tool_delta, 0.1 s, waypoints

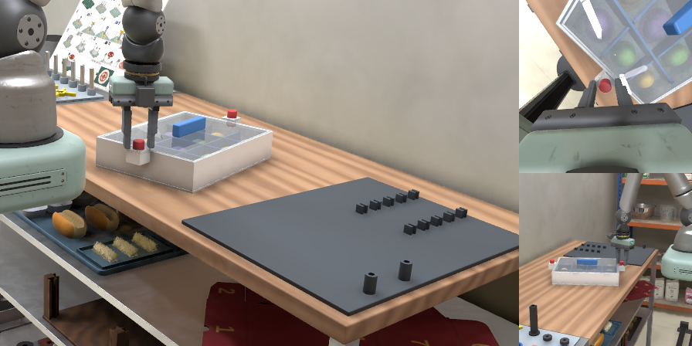R -192 418 1413, 0 100 0, 93 0 36, 34. Base. Camera 499, 3 31 95, 100 -8 0

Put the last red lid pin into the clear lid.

R499499464500500500500 B500500500
